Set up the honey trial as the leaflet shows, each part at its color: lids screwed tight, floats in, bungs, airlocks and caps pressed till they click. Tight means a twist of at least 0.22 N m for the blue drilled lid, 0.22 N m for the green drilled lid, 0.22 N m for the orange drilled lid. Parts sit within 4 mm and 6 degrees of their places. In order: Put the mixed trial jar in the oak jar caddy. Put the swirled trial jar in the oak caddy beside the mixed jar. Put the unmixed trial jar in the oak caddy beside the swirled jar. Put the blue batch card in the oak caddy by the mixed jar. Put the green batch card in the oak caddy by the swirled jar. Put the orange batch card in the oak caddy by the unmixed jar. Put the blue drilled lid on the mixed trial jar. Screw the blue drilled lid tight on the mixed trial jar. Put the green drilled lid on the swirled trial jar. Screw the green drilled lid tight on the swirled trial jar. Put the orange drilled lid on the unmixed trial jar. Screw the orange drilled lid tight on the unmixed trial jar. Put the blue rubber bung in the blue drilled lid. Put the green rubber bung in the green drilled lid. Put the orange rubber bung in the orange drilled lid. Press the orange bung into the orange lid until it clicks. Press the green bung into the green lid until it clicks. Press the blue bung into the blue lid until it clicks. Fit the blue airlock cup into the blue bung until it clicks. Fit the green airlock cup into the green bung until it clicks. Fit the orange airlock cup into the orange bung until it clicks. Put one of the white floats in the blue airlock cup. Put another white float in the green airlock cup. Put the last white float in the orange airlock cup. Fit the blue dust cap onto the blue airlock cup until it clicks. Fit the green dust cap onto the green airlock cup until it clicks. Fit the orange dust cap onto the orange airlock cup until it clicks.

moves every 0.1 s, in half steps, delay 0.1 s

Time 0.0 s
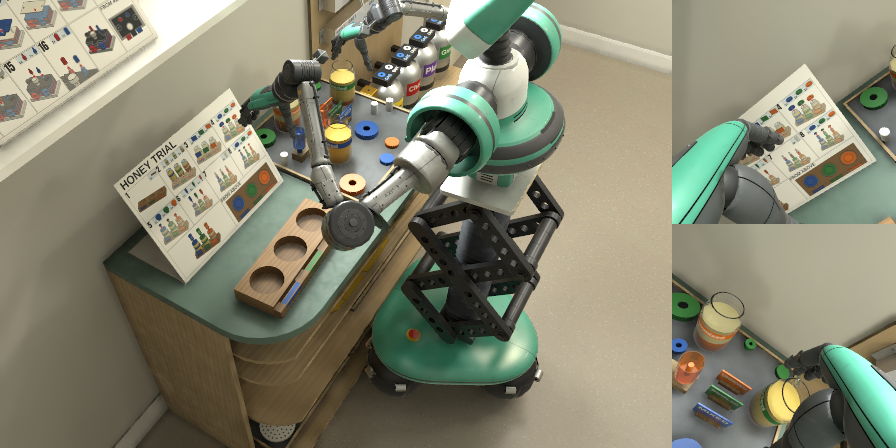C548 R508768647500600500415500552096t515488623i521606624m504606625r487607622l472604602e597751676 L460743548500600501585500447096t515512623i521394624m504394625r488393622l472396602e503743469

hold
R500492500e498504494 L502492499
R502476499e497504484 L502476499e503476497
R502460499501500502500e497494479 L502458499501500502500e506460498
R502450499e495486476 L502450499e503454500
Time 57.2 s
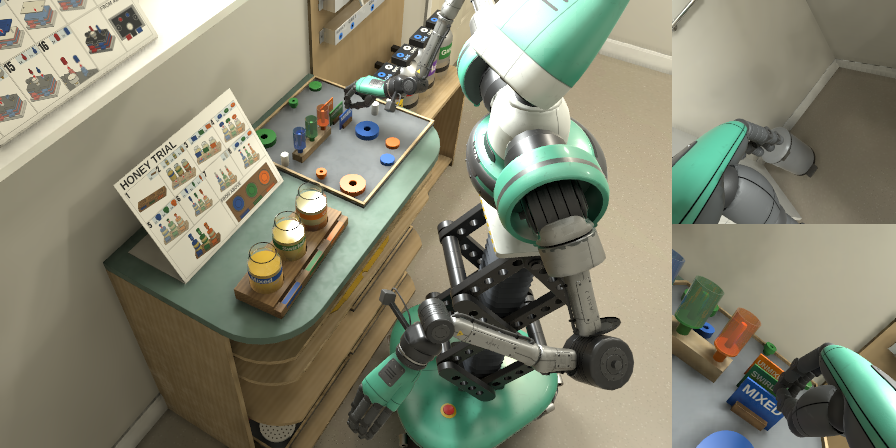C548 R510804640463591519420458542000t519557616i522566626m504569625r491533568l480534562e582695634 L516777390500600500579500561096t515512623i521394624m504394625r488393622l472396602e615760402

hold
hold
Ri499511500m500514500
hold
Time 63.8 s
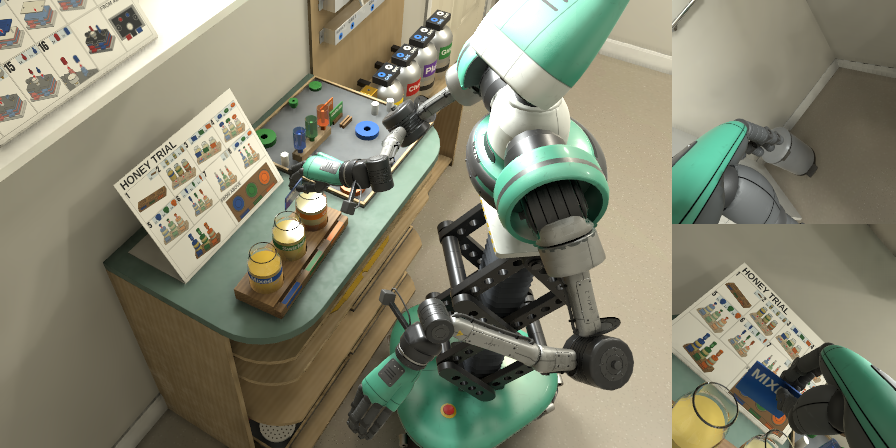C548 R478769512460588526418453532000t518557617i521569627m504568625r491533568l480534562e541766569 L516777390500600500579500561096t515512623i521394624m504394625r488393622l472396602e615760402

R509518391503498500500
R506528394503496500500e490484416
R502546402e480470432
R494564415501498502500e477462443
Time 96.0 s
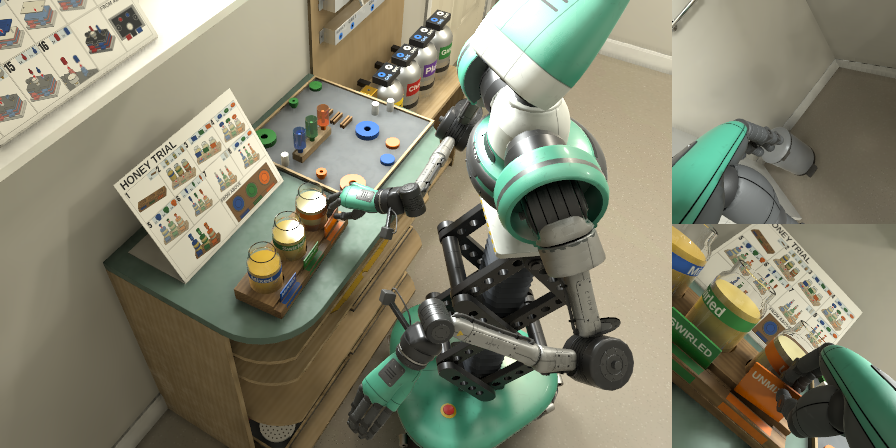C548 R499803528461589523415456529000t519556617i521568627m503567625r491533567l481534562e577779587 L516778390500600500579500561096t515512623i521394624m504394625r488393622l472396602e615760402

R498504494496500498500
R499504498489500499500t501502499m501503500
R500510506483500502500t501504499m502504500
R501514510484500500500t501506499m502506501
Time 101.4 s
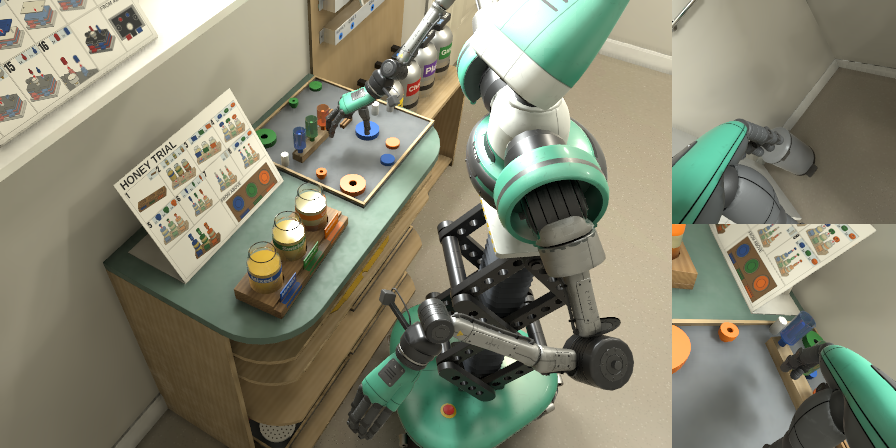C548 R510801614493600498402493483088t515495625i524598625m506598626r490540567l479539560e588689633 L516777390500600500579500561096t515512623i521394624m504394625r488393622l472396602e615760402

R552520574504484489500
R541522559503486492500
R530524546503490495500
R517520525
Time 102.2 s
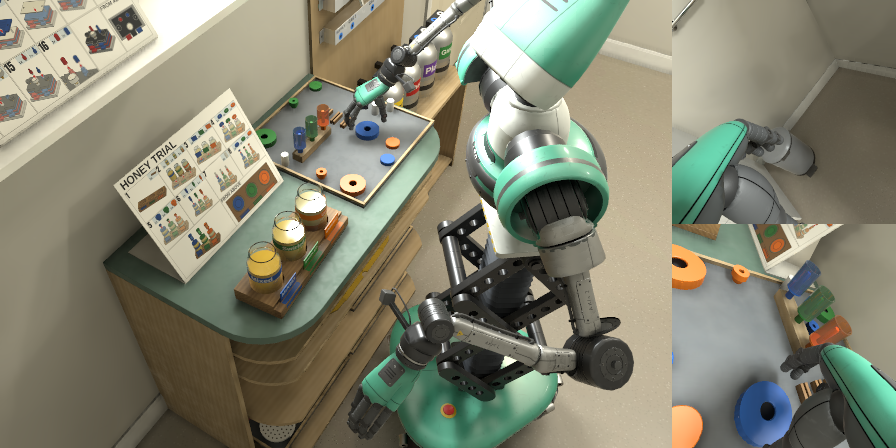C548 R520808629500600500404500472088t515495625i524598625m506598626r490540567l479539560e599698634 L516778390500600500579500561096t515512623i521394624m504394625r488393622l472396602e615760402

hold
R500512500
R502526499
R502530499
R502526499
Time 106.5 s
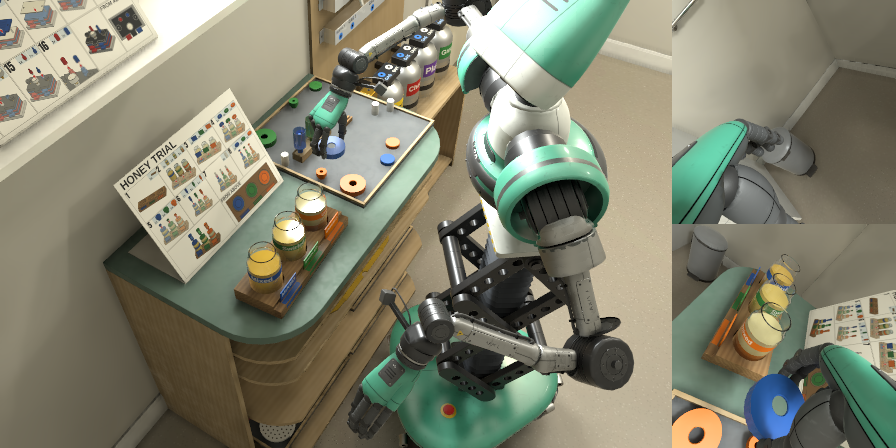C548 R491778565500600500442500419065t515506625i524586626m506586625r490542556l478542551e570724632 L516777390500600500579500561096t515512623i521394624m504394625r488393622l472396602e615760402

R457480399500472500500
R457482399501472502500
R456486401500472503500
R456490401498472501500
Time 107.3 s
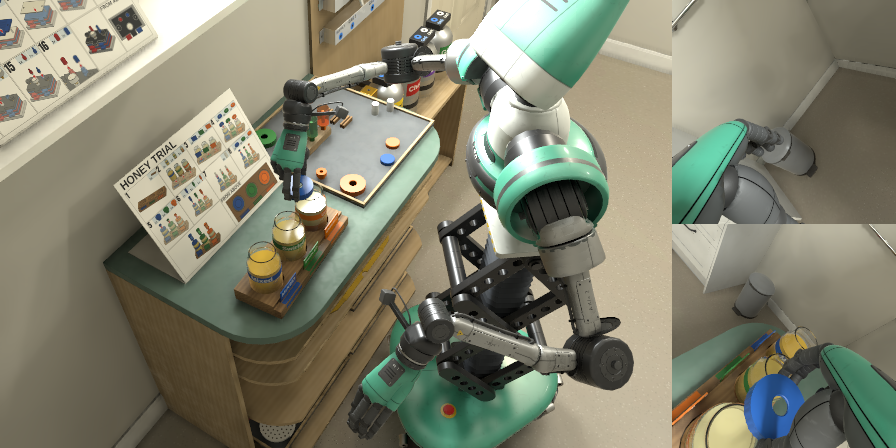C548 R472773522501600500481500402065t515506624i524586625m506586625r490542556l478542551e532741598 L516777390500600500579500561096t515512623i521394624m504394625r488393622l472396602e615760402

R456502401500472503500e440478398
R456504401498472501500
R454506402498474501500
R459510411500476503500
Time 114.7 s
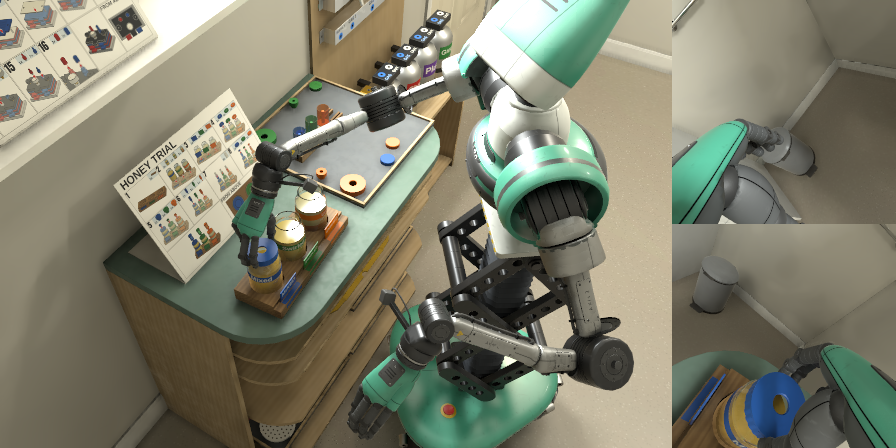C548 R455784486500600500446500416064t515508625i524587625m507586625r490541557l478541552e526749564 L516777390500600500579500561096t515512623i521394624m504394625r488393622l472396602e615760402

R498500501500528500500e544558441
hold
R498500501t502531495r499501499
R498500501500500500500
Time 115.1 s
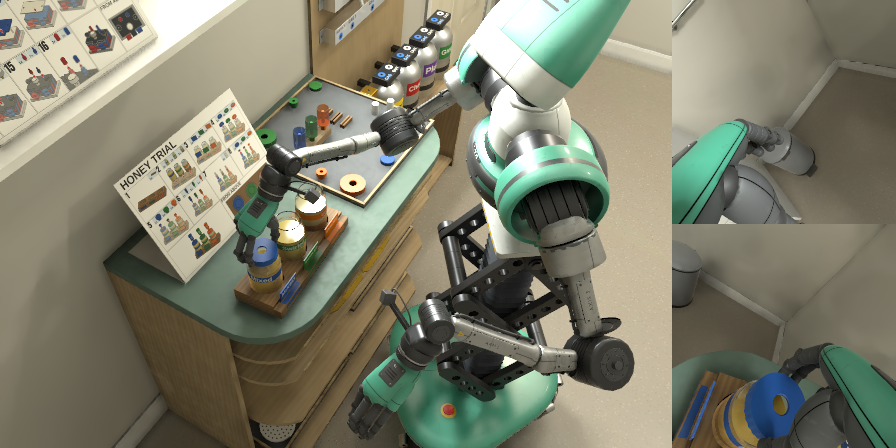C548 R455784486500600500433500426064t515507625i524587625m506586625r490542557l478542551e532756557 L516778390500600500579500561096t515512623i521394624m504394625r488393622l472396602e615760402

Rt501525497i499487499m500489498r500501499
Rt500509500i499495500m500496500r501500500
Rt500499500i500501500m500501500
Rt500499500i500501500m500501500r500499501
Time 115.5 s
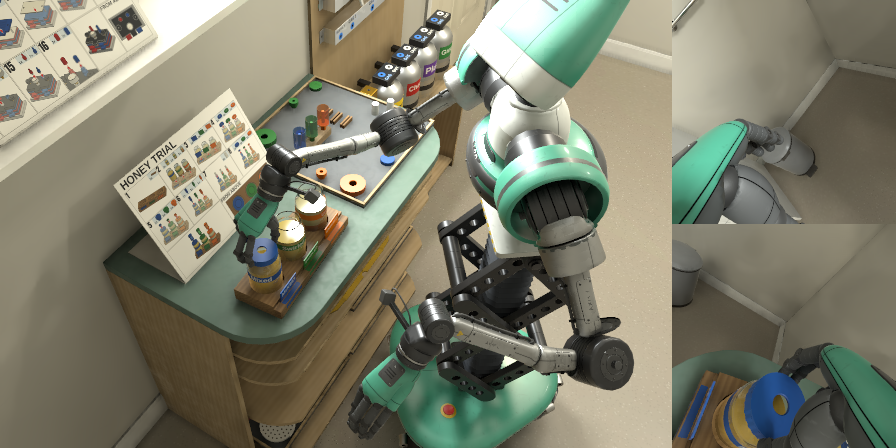C548 R455784486500600500433500426066t515506625i524588625m506587626r491542556l478542551e532756557 L516778390500600500579500561096t515512623i521394624m504394625r488393622l472396602e615760402

Rt500499500i500502500m500502500
Rt500498500i500502500m500502500
Rt499495500i500505500m500505500r500500501l500499501
Rt499494500i500506500m500506500r500499502l500498503
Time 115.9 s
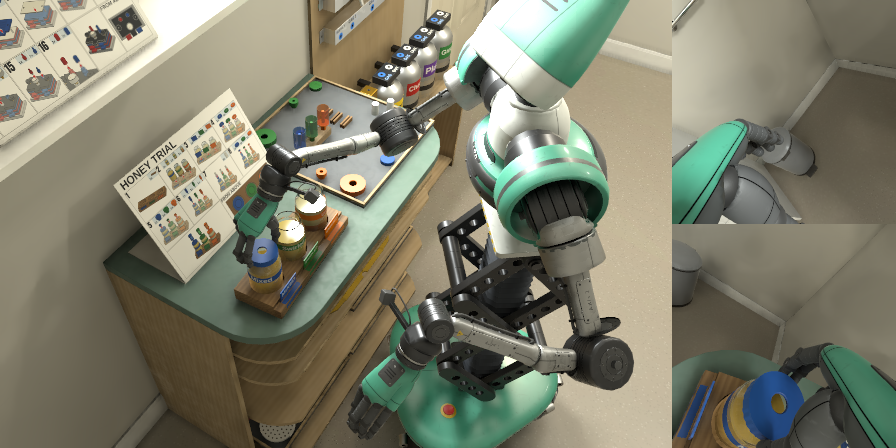C548 R455784486500600500433500426072t516503625i524591625m506590626r490542557l478542551e532756557 L516778390500600500579500561096t515512623i521394624m504394625r488393622l472396602e615760402

Rt500496500i499503500r500499506l501497504
Rr500500505l501499505
R500500500500496500500r500500503
R501500502500470500500r500500502l500500502
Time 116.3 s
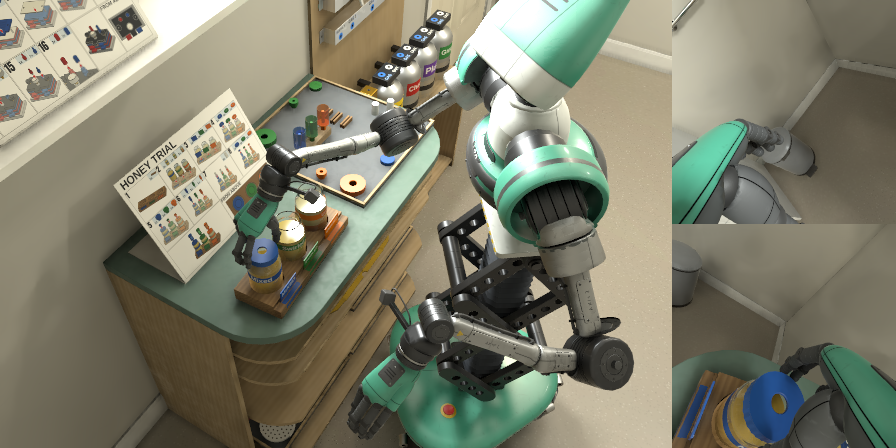C548 R455784486500600500434500425080t515499624i523594625m506594626r490541562l479539556e532756557 L516778390500600500579500561096t515512623i521394624m504394625r488393622l472396602e615760402

R501498502500438500500r500500502l500500502
R500498500500422500500
R500498497500418500500r500500502l500500502
R502498499500424500500e463428473
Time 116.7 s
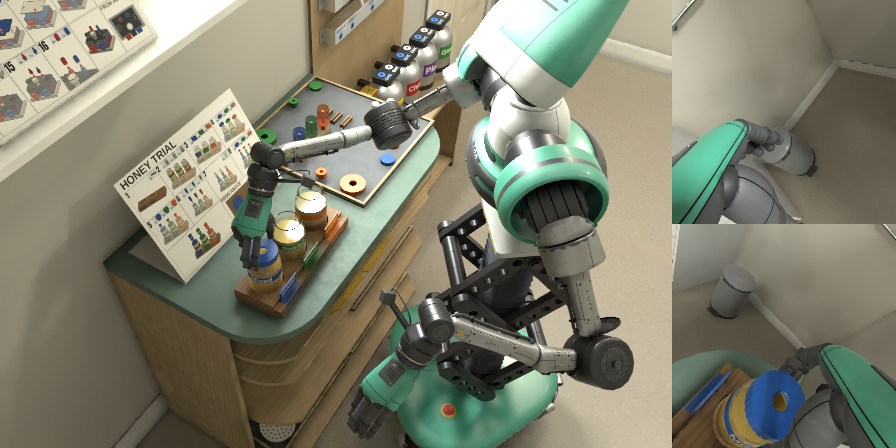C548 R455784486500600501481500402080t515499624i523594625m506594626r490541564l479539558e526747554 L516777390500600500579500561096t515512623i521394624m504394625r488393622l472396602e615760402

R503498497500432500500e464414468
R500498503500448500500r500500501
R500496503500472500500
hold
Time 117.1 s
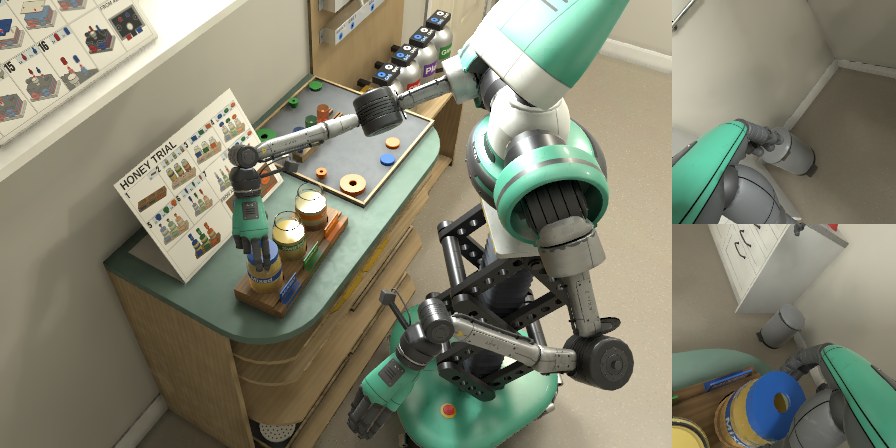C548 R455784486500600500519500402080t515499624i523594625m506594626r490541566l478539559e520732547 L516778390500600500579500561096t515512623i521394624m504394625r488393622l472396602e615760402

R500500500
R498500501
hold
Rt500504500i500496500m500496500
Rt500510500i500490500m500490500
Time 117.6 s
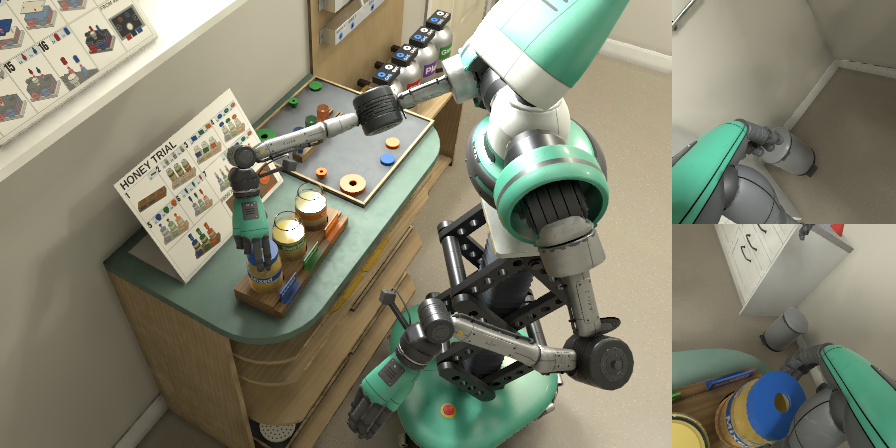C548 R455784486500600500519500402079t515500625i523593625m506594626r490541566l478539559e520732546 L516778390500600500579500561096t515512623i521394624m504394625r488393622l472396602e615760402

Rt500512500i500488500m500488500
Rt499511500i500501500m500497500
Rt500502500i500499500m500499499
Rt500513500i500493500m500493499r500500498l501500499
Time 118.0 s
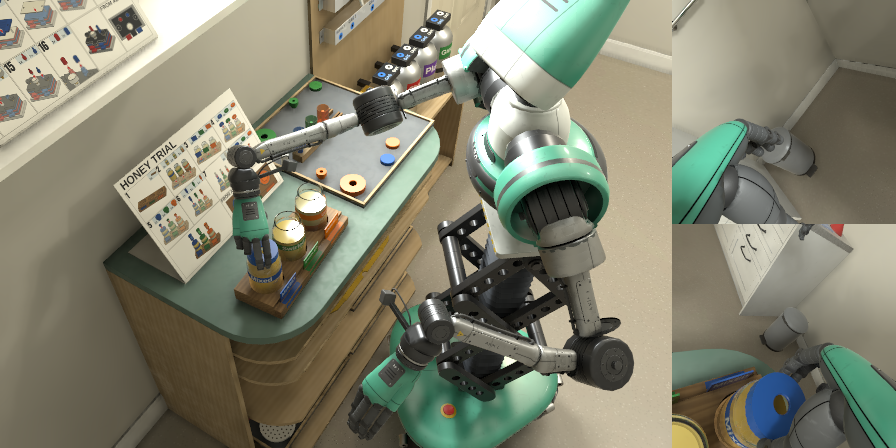C548 R455784486500600501519501402068t515507625i524590625m506589626r490541566l478539559e520732546 L516778390500600500579500561096t515512623i521394624m504394625r488393622l472396602e615760402

Rt501523498i499484500m500485498r500500497l501500497
Rt501528496i499483499m500484497
R498498501498510501500t501529496i499483499m500484497r499500497e499512523
R497498503498534501500r499500497l500500498
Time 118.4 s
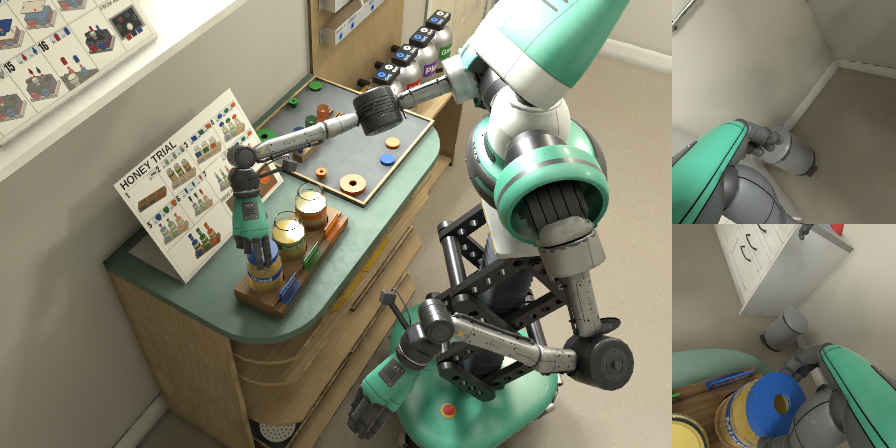C548 R455784486500600500516500401064t515508625i524587625m507587625r490541563l479539556e520733548 L516778390500600500579500561096t515512623i521394624m504394625r488393622l472396602e615760402

R500500503499552498500t502529496i498484499l500500498e511552573
R501500502499564498500r500500497l501501498
R501500502500574500500l501501498
R500500500498570501500
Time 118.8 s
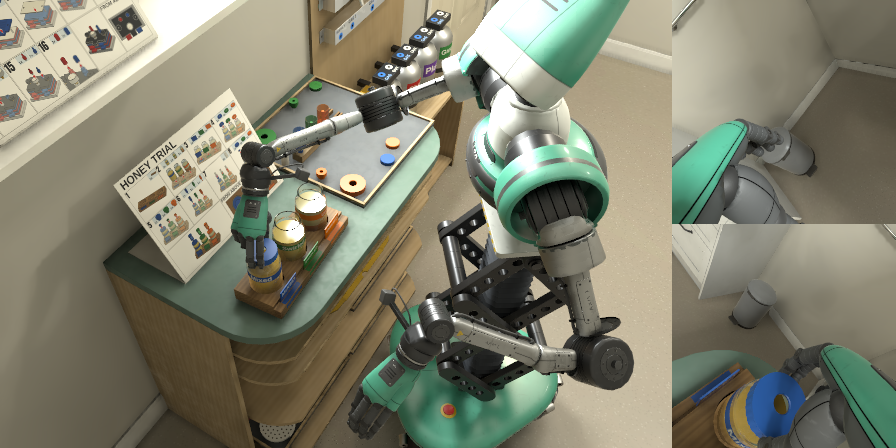C548 R455784486500600501470501405064t515508625i524587625m507587625r490540559l479540554e523743563 L516778390500600500579500561096t515512623i521394624m504394625r488393622l472396602e615760402

R500500500498558501500r500501497l500500498
R500498497498548501500e528546486
R500498497498542501500e551576437
R500500500499528498500r500501499l500501499e545560439
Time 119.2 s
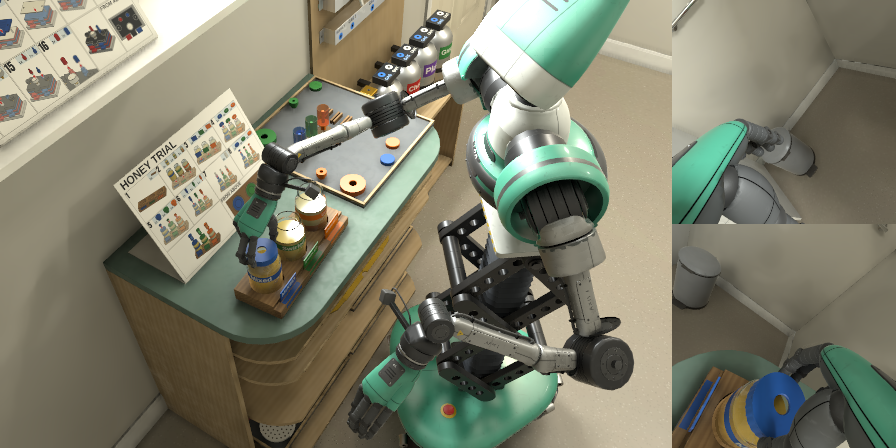C548 R455784486500600500437500422064t515507625i524587625m507587625r490541557l479540552e530754560 L516777390500600500579500561096t515512623i521394624m504394625r488393622l472396602e615760402

R498500501
hold
Rr499501499l500501500
Rt502524497i498488499m499488498r500501499
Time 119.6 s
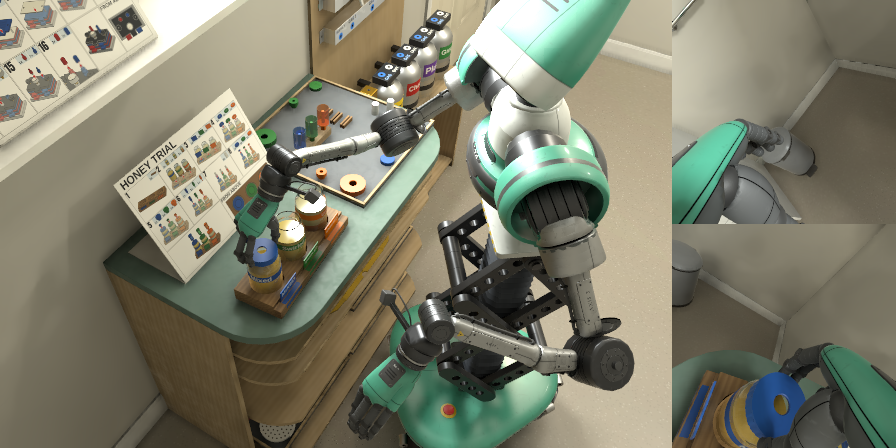C548 R455784486500600500433500426064t516507625i524587625m507587625r490542556l478541551e532757557 L516777390500600500579500561096t515512623i521394624m504394625r488393622l472396602e615760402

Rt501509500i499495500m500495500
Rt500499500i500501500m500501500r500499500l500499500
Ri500501500
Rt499499500i500502500m500502500
Rt499499500i500502500m500502500
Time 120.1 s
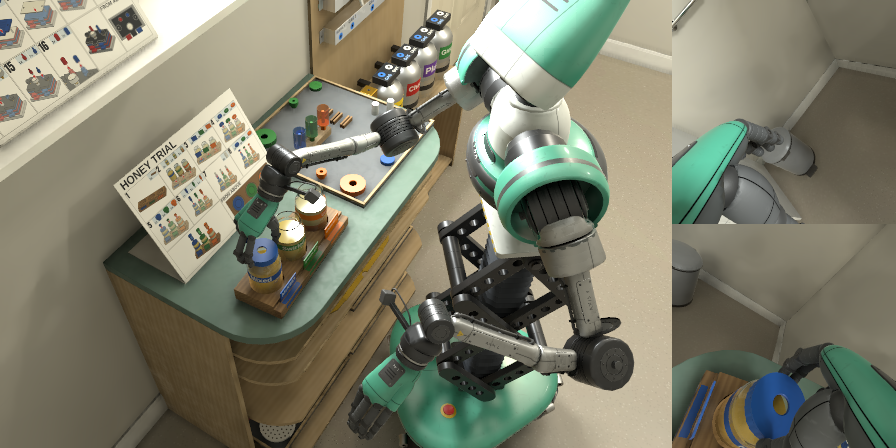C548 R455784486500600500433500426069t517505625i524589625m507588625r490542556l478541551e532757557 L516778390500600500579500561096t515512623i521394624m504394625r488393622l472396602e615760402

Rt499495500i500505500m500505500r500500501l501500501
Rt499494500i500506500m500505500r500500502l501500503
Rt499496500i500504500r500499506l501499503
Rr500499504l501498506
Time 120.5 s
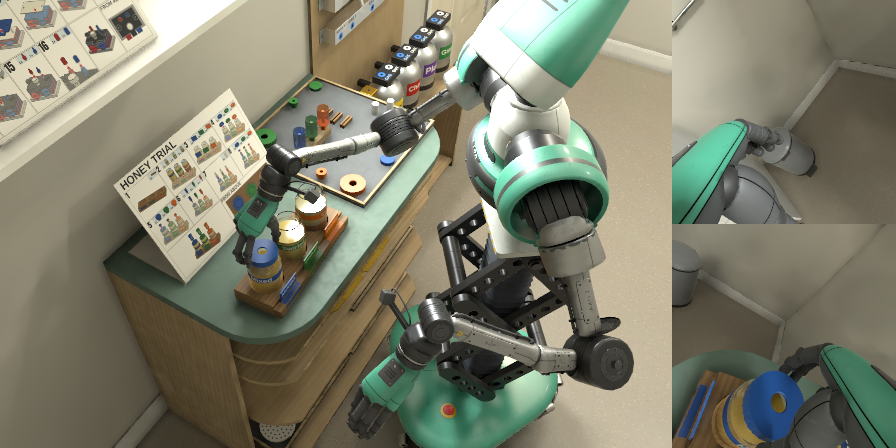C548 R455784486500600500433500426079t515500625i524595625m507593626r490541558l478541553e532757557 L516778390500600500579500561096t515512623i521394624m504394625r488393622l472396602e615760402

R501500502500496500500i499499500l500499504
R501500502500470500500r500500502l500500503
R500500500500440500500r500500502l500500502
R500498500500424500500r500500502
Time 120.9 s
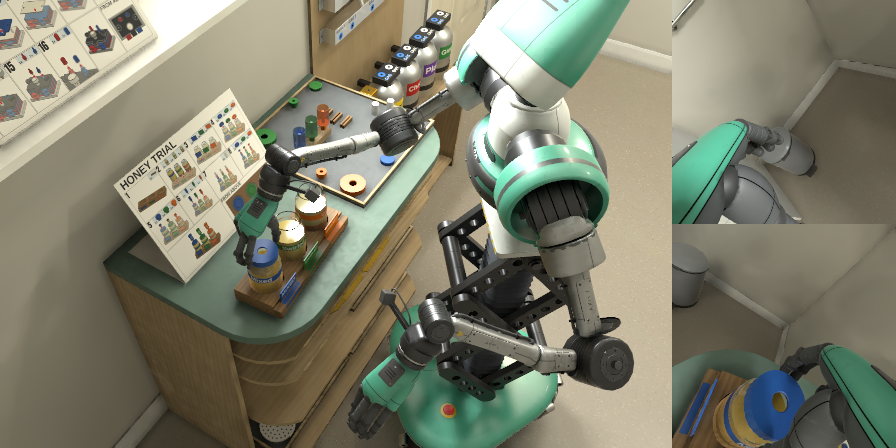C548 R455784486500600500446500416080t515499625i523594625m507594626r490540562l478539558e530754557 L516777390500600500579500561096t515512623i521394624m504394625r488393622l472396602e615760402

R502498499500420500500r500500502
R500498497500424500500r500500502l501500501
R502498496500430500500r500500502e463412461
R500498500500448500500r500500502
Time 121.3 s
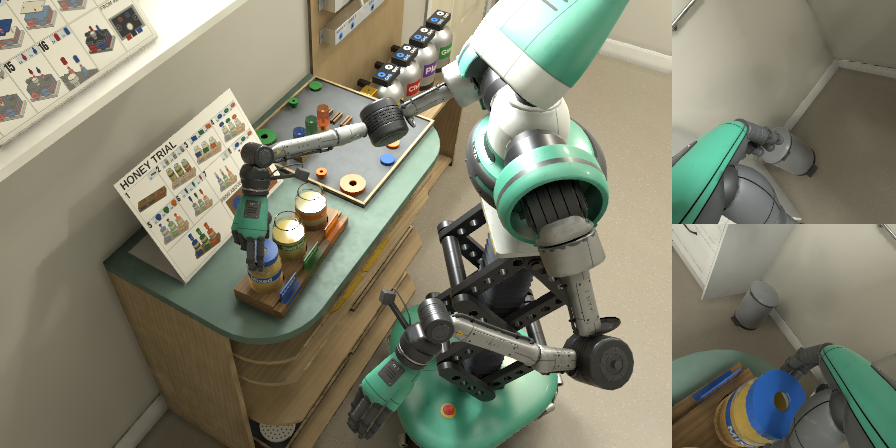C548 R455784486500600500500500400080t515499625i523594625m507594626r490540565l479539559e522739550 L516778390500600500579500561096t515512623i521394624m504394625r488393622l472396602e615760402

R497496505498476501500
hold
R501500502500500500500
hold
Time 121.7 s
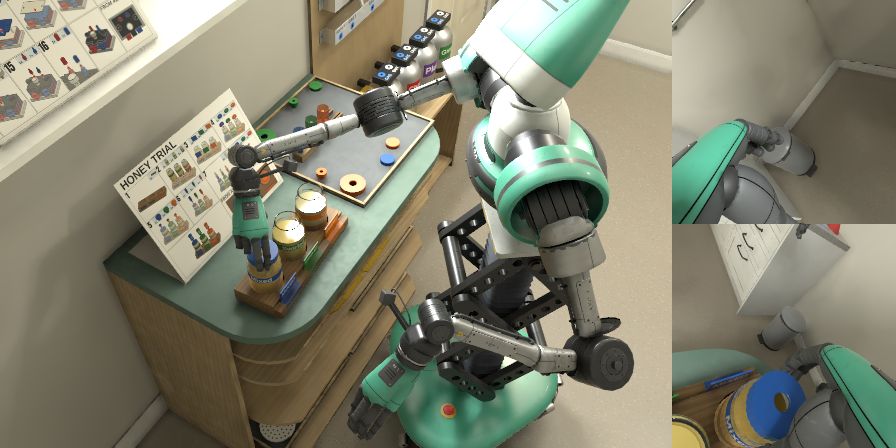C548 R455784486500600500517500402080t515499625i523594625m507594625r490540566l479539559e521734547 L516778390500600500579500561096t515512623i521394624m504394625r488393622l472396602e615760402

Rt500504500i500494500m500495500
Rt500510500i500489500m500489500
Rt500511500i500488500m500488500
Rt500510500i500502500m500502500
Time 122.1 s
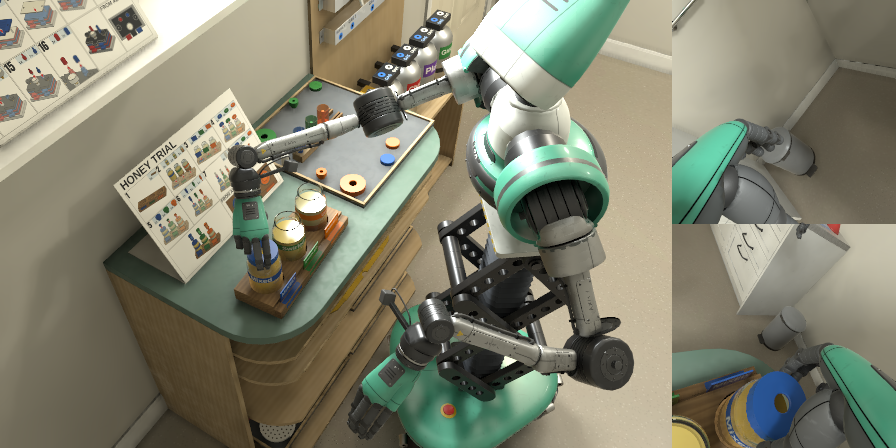C548 R455784486500600500517500402067t515505625i524587625m507587626r490540566l479539559e521734547 L516778390500600500579500561096t515512623i521394624m504394625r488393622l472396602e615760402

Rt500503500i500498500m500498499
Rt501514500i499492500m499492499r500500497l500500498
Rt502522498i499482499m499483497
Rt502527497i499482499m499483497r500500497l501500497
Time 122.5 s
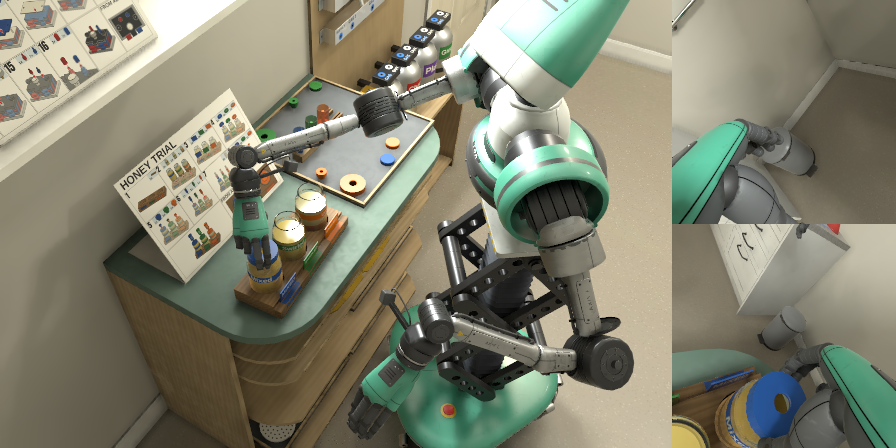C548 R455784486500600500517500402065t515508625i523588625m506587625r490540564l479539558e521734547 L516778390500600500579500561096t515512623i521394624m504394625r488393622l472396602e615760402

R497498503500516500500t502528496i499482499m500483497r500500497e498514528
R497498503500542500500t502529496i499483499r500500497l501500497
R500500503500562500500m500485498r500500497
R503500503500572500500r500500497l500500498
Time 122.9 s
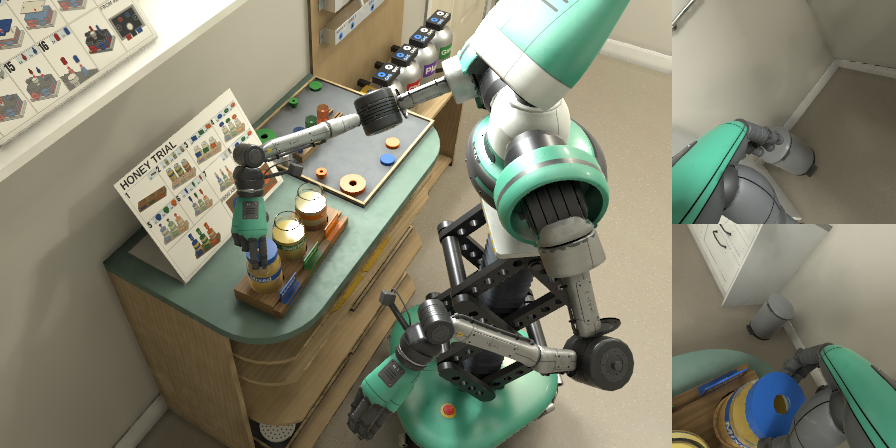C548 R455784486500600500490500400064t515508625i524587625m507586625r490540561l479539555e522741557 L516778390500600500579500561096t515512623i521394624m504394625r488393622l472396602e615760402

R501500502498576501500l500500498
R500500500498566501500r500501497l500500498
R502500499500554500500e521536503
R500498497500548500500e543562452
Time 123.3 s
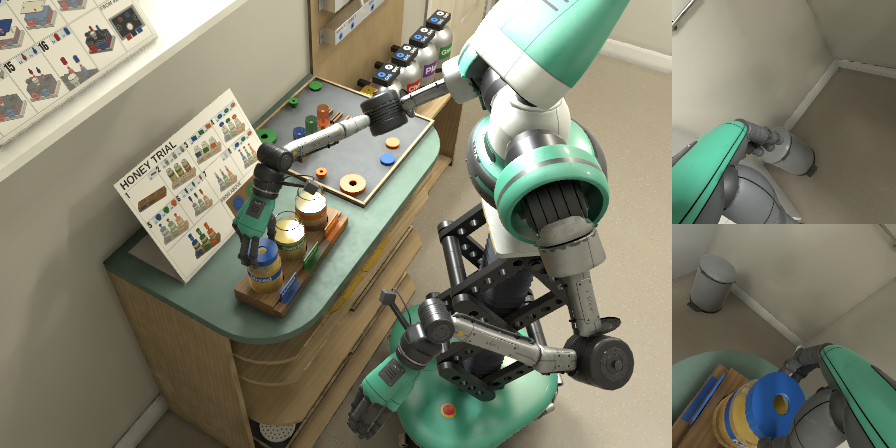C548 R455784486500600500445500417064t515507625i524587625m507586625r491541558l479539553e527750564 L516778390500600500579500561096t515512623i521394624m504394625r488393622l472396602e615760402

R500500500499532498500r499501499l500501499e542556445
R500500503500514500500
hold
Ri498484499r500501499l500501499
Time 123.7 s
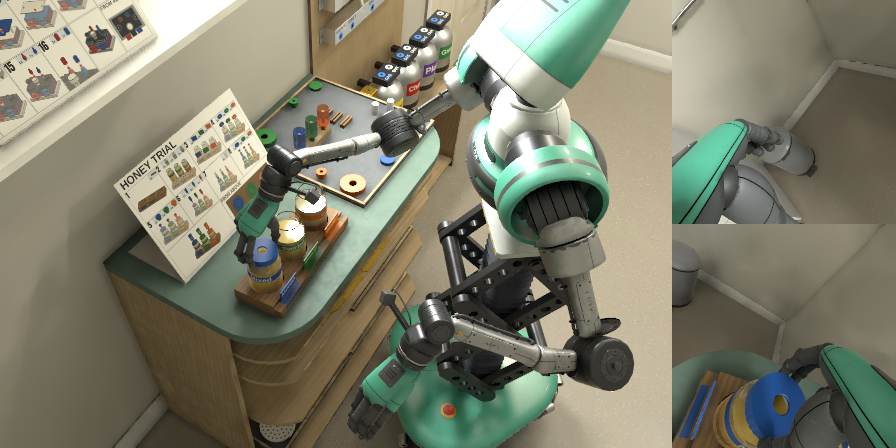C548 R455784486500600500433500426064t515507625i524586625m507586625r490541557l479540552e532757557 L516778390500600500579500561096t515512623i521394624m504394625r488393622l472396602e615760402

Rt501524497i498487499m500488498
Rt500509500i499495500m500495500
Rt500499500i500501500m500501500r500499501l500499501
Rt500499500
Rt500499500i500502500m500502500
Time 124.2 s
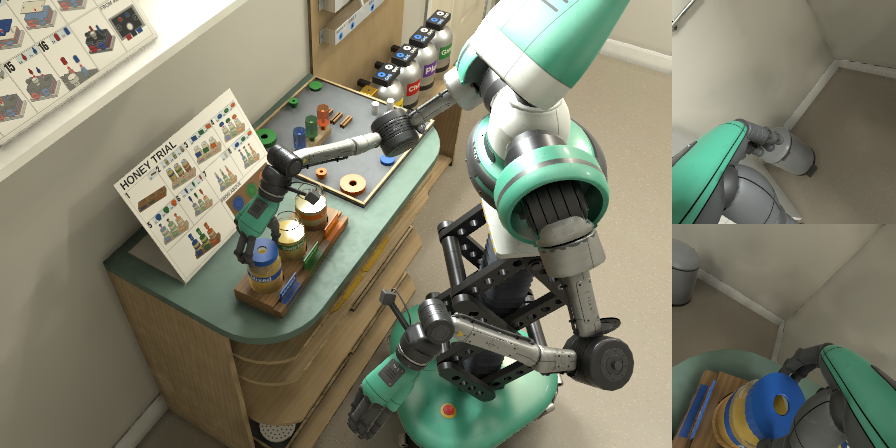C548 R455784486500600500433500426068t515505625i524588625m507588626r490541557l478540552e532757557 L516778390500600500579500561096t515512623i521394624m504394625r488393622l472396602e615760402

Rt500498500i500502500m500502500
Rt500495500i500505500m500506500r500500501
Rt500495500i500506500m500506500r500499503l501499504
Ri500504500r500499506l501499503
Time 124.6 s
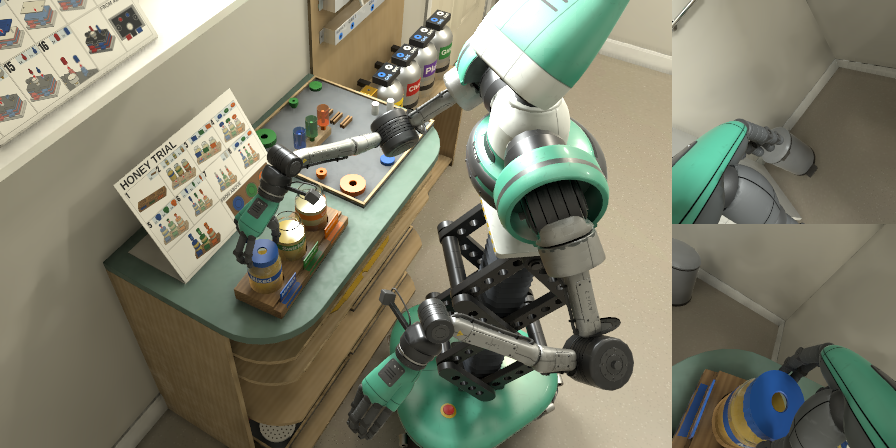C548 R455784486500600500433500426077t515501625i524593625m507593626r490540558l478540553e532757557 L516778390500600500579500561096t515512623i521394624m504394625r488393622l472396602e615760402

Rr500500504
R500498500500496500500i499499500r500500502l500500502
R500498500500470500500r500500502
R500500500500440500500
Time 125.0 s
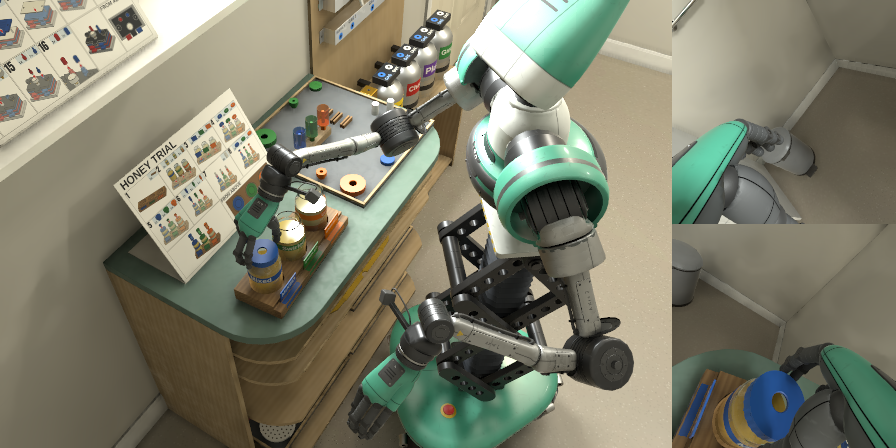C548 R455784486500600500440500420080t515500625i524594625m507595626r490540563l478539556e531756557 L516778390500600500579500561096t515512623i521394624m504394625r488393622l472396602e615760402

R500500500500424500500r500500502l501500502
R500498500500422500500r500500502
R500498497499424498500e464428471
R502498496499428498500l500500502e461408462
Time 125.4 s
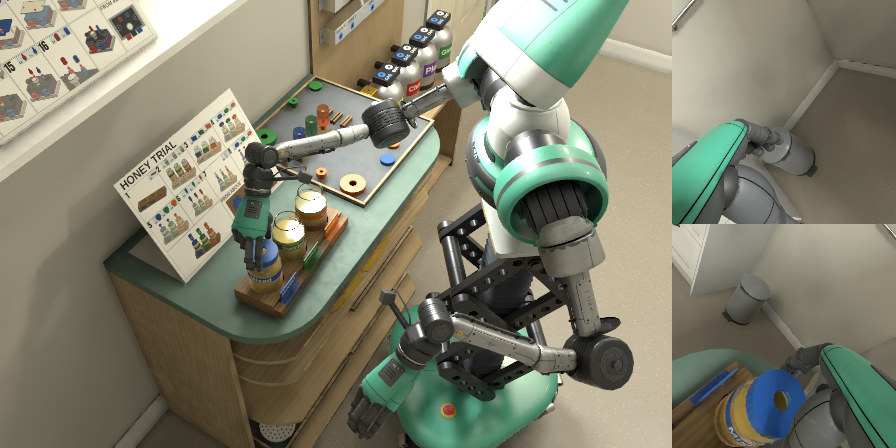C548 R455785486500600500493500400080t515499625i523594625m507595626r490540565l479539558e524744553 L516778390500600500579500561096t515512623i521394624m504394625r488393622l472396602e615760402

R498496501500450500500r500500501
R498496504
hold
hold
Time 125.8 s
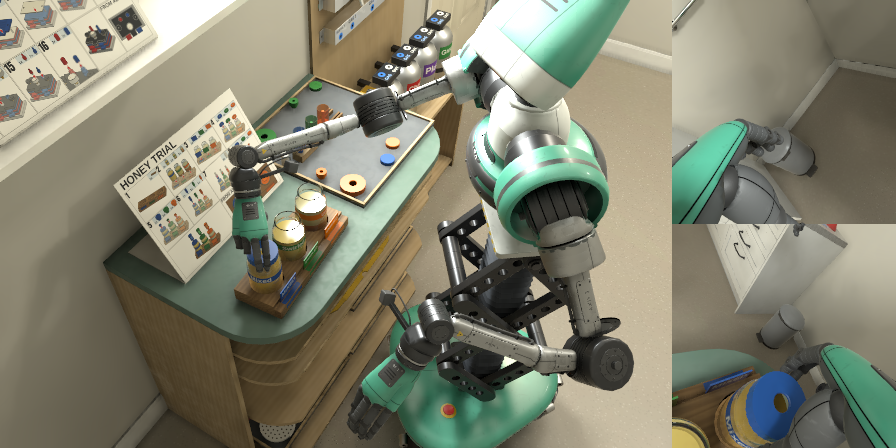C548 R455784486500600500515500401080t515499625i523594625m507595626r490540566l479539560e521734548 L516778390500600500579500561096t515512623i521394624m504394625r488393622l472396602e615760402

Ri500499500m500499500
Rt500506500i500493500m500494500
Rt500511500i500488500m500489500
Rt500511500i500494501m500488500
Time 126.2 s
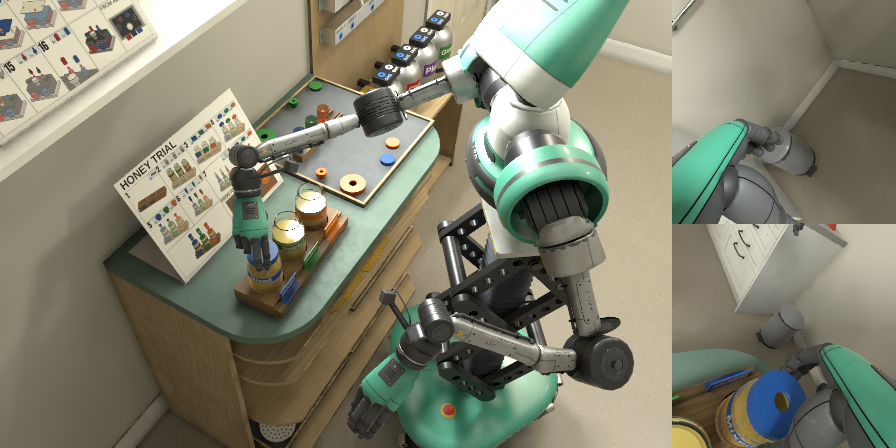C548 R455784486500600500515500401070t515505625i523589625m507590626r490540566l479539560e521735548 L516778390500600500579500561096t515512623i521394624m504394625r488393622l472396602e615760402

Rt500510499i500502500m500502499
Rt500506500i500496500m500498499r500500499l500500499
Rt500515499i499488499m499490498r500500497l500500498
Rt501524497i499480499m499482497l501500497
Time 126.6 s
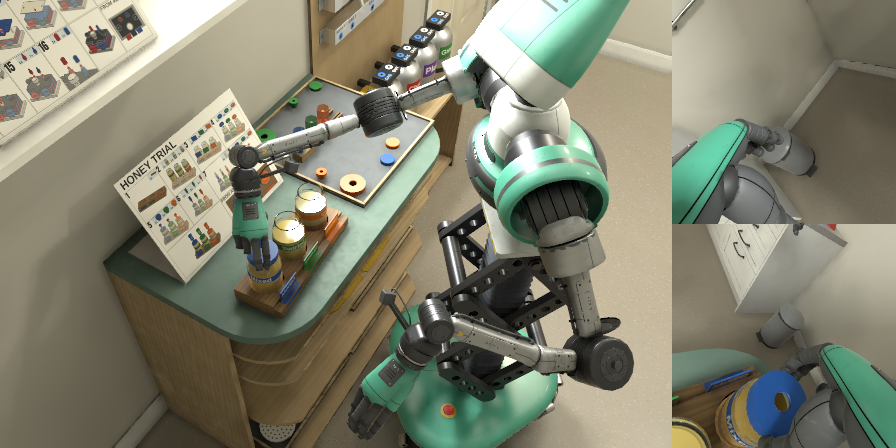C548 R455784486500600500515500401066t515508624i524589625m506589625r490540565l479539559e521735548 L516778390500600500579500561096t515512623i521394624m504394625r488393622l472396602e615760402

Rt501526497r500500497
R498498501500520500500t502529496i499481499m500483498r500500497l501501497e502520536
R498498501500550500500r500500497
R501500502498568501500r500500497l500500498
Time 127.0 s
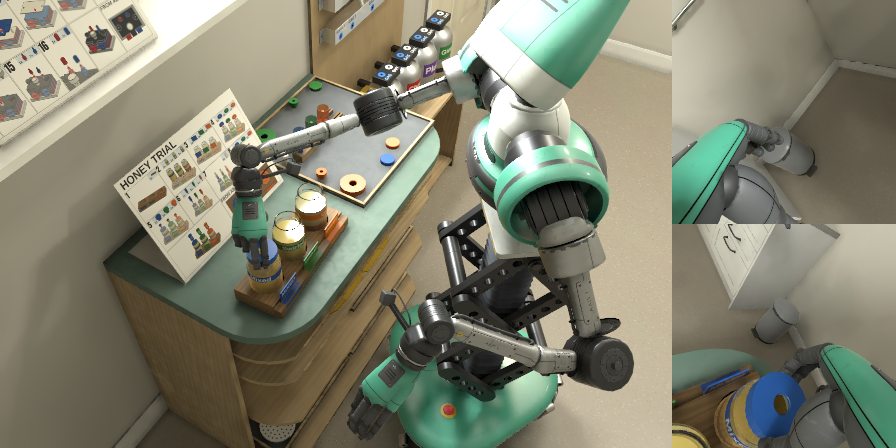C548 R455784486500600501498501400064t515508625i524587625m506587625r490540561l479540555e522739555 L516778390500600500579500561096t515512623i521394624m504394625r488393622l472396602e615761402

R503500503498576501500r500500497l500500498
R501500502500572500500
R500500500500560500500m500485497r500501498l500501498
R499498496498552501500e534552475
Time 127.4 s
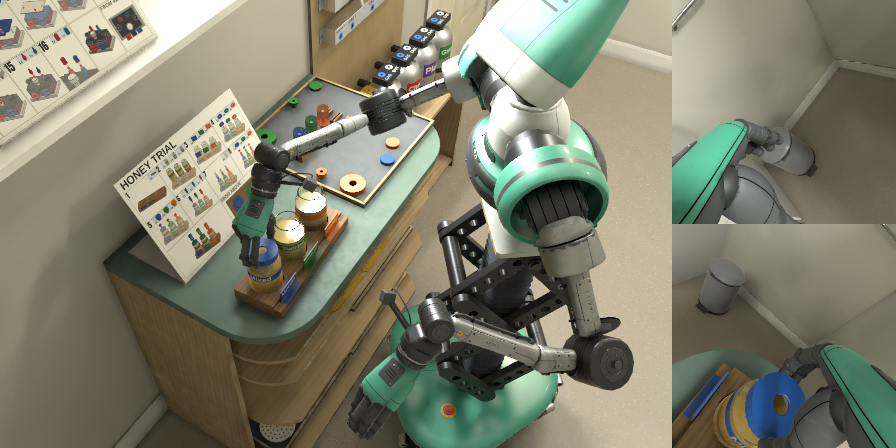C548 R455784486500600500449500414064t515508625i524587625m506586625r491540558l479540553e526748565 L516777390500600500579500561096t515512623i521394624m504394625r488393622l472396602e615761402

R500500500500542500500e551570440
R501500502500522500500r499501499l500501499
R501500502500506500500
R498500501
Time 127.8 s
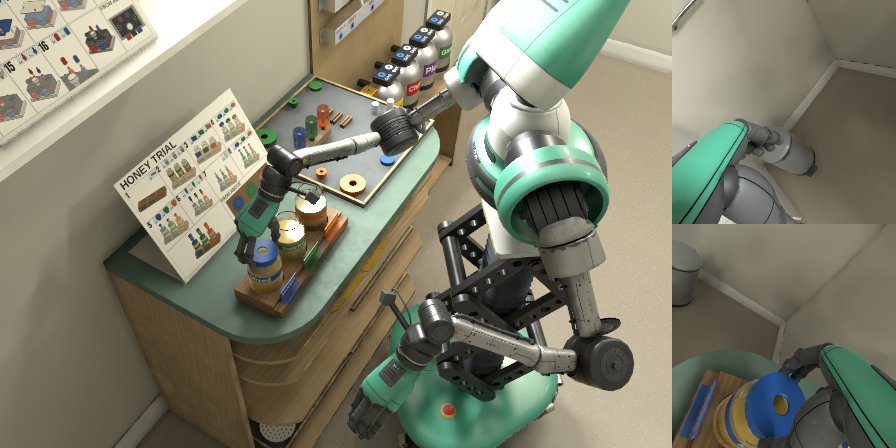C548 R455784486500600500433500426064t515507625i524587625m507586625r490541557l478541552e532757557 L516778390500600500579500561096t515512623i521394624m504394625r488393622l472396602e615760402

Rt503531495r500501499l500501499
Rt501517499i499491500m500492499
Rt500502500i500499500m500499500r500500501l500499500
Rt500499500i500501500m500501500r500499501l500499501
Rt500499500i500501500m500501500
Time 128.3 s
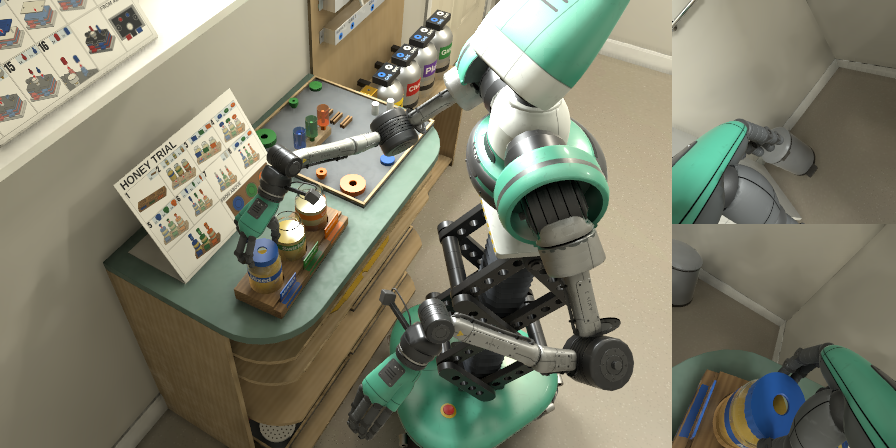C548 R455784486500600500433500426067t516506625i525588625m507588625r490541557l478541552e532757557 L516778390500600500579500561096t515512623i521394624m504394625r488393622l472396602e615760402

Rt499498500i500502500m500502500
Rt499498500i500502500m500502500
Rt500494500i499506500m500507500r500500502l501500502
Rt500495500m499505500l500500503
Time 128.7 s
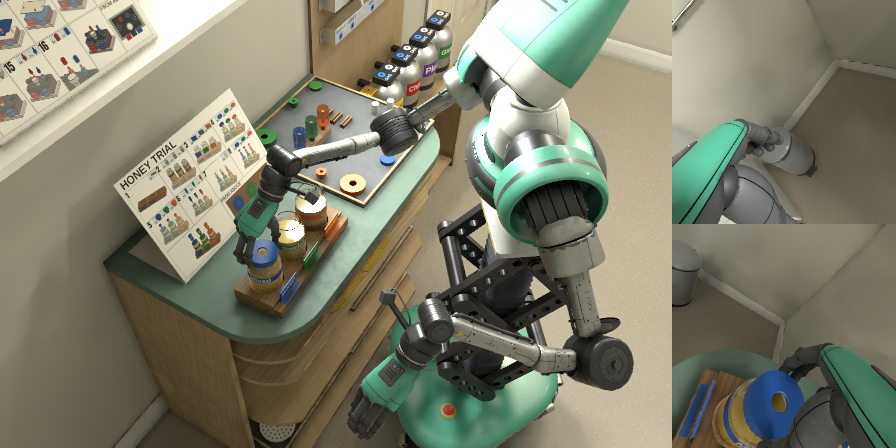C548 R455784486500600500433500426073t515503625i525592625m507591625r490541558l478541552e532757557 L516778390500600500579500561096t515512623i521394624m504394625r488393622l472396602e615760402

Ri499503500r500499506l500500503
Rl500500503
R500500500500486500500r500500504
R500500500500456500500r500500502l501498503
